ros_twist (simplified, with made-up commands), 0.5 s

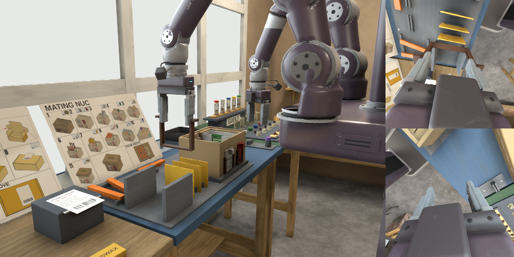R 370 -234 156, 0 0 -100, 90 -43 0, 70. L 413 219 225, 0 1 -100, -100 -8 0, 78. Base. Camera -121 855 379, 58 -78 -21, -80 -60 -1

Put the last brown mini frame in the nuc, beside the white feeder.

right_twist: {linear: {x: 0.000, y: 0.000, z: 0.000}, angular: {x: 0.00, y: 0.00, z: 0.00}}
right_gripper: {position: 0.070}
left_twist: {linear: {x: 0.029, y: -0.239, z: 0.043}, angular: {x: 0.00, y: 0.00, z: 0.00}}
left_gripper: {position: 0.086}
cmd_vel: {linear: {x: 0.000, y: 0.000}, angular: {z: 0.000}}
